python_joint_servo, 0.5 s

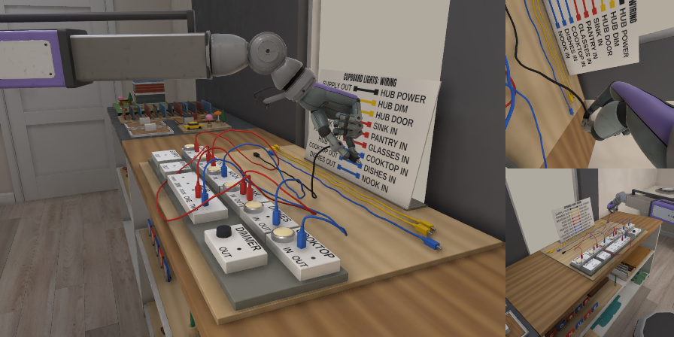R joints 30 91 207 -10 -42 -37, 751 -453 1019, -2 -57 -82, 100 -3 0, 0, tips 14 40 122, 16 62 122, 7 34 77, -8 28 67, -17 31 57. Torso joints 686. Base. Camera 224 -963 1212, 51 81 -30, 84 -54 -1
arm.servo_j([0.529, 1.580, 0.207, -0.171, -0.737, -0.637])
arm.gripper.move(0.000)
arm.move_thumb(0.014, 0.040, 0.122)
arm.move_index(0.016, 0.062, 0.122)
arm.move_middle(0.007, 0.034, 0.077)
arm.move_ring(-0.008, 0.028, 0.067)
arm.move_little(-0.017, 0.031, 0.057)
torso.move(0.686)
base.move(0.000, 0.000, 0.000)

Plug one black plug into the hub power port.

arm.servo_j([0.528, 1.689, 0.147, 0.246, -1.086, -0.779])
arm.move_thumb(0.016, 0.057, 0.115)
arm.move_index(0.018, 0.047, 0.118)
arm.move_middle(0.007, 0.033, 0.071)
arm.move_ring(-0.008, 0.028, 0.064)
arm.move_little(-0.016, 0.031, 0.058)
